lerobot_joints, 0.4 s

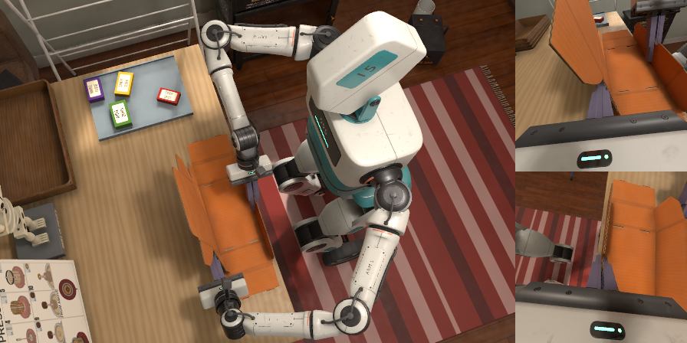R joints 91 26 -107 118 -102 45 4, 353 60 20, 3 50 -86, 100 1 4, 3. L joints 77 53 -94 72 -34 64 -93, 524 181 47, 0 -83 -55, -100 -1 0, 0. Torso joints 280. Base. Camera 547 502 1588, -14 -32 -93, -95 32 4
{"right_j1.pos": 90.8, "right_j2.pos": 25.9, "right_j3.pos": -106.8, "right_j4.pos": 117.8, "right_j5.pos": -101.9, "right_j6.pos": 45.0, "right_j7.pos": 4.1, "right_grip.pos": 2, "left_j1.pos": 76.6, "left_j2.pos": 53.0, "left_j3.pos": -93.7, "left_j4.pos": 72.5, "left_j5.pos": -33.5, "left_j6.pos": 64.3, "left_j7.pos": -92.8, "left_grip.pos": 0, "t1.pos": 279.7, "forward.pos": 0.0, "left.pos": 0.0, "turn_left.pos": 0.0}

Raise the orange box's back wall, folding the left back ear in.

{"right_j1.pos": 90.9, "right_j2.pos": 25.6, "right_j3.pos": -107.3, "right_j4.pos": 118.8, "right_j5.pos": -105.3, "right_j6.pos": 45.4, "right_j7.pos": 6.7, "right_grip.pos": 0, "left_j1.pos": 76.5, "left_j2.pos": 52.7, "left_j3.pos": -93.7, "left_j4.pos": 69.3, "left_j5.pos": -34.3, "left_j6.pos": 66.5, "left_j7.pos": -94.0, "left_grip.pos": 0, "t1.pos": 279.6, "forward.pos": 0.0, "left.pos": 0.0, "turn_left.pos": 0.0}
